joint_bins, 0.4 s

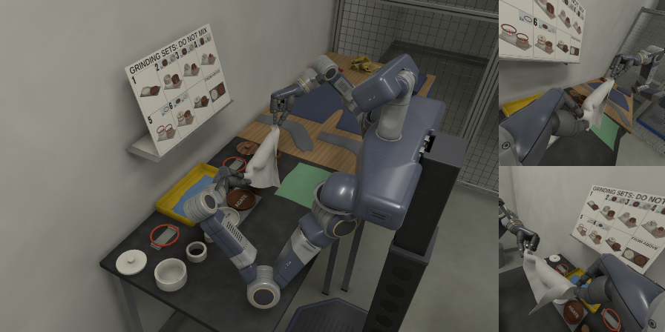R joints 56 83 -43 116 96 -80 39, 408 -102 409, 0 47 -88, 87 44 23, 0, tips 15 38 125, 17 53 126, 7 45 63, -10 43 56, -22 41 51. L joints 46 43 -24 101 104 -103 24, 388 145 339, -45 -75 -47, -81 57 -12, 0, tips 15 -40 125, 16 -52 126, 7 -45 63, -10 -43 56, -22 -42 51. Torso joints 604. Base. Camera -92 982 1170, 38 -68 -63, -87 -49 1

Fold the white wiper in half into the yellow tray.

141 99 118 138 121 134 127 0 128 128 128 128 128 128 128 128 128 128 128 128 128 128 128 126 153 129 136 122 130 128 0 128 128 128 128 128 128 128 128 128 128 128 128 128 128 128 129 128 128 128
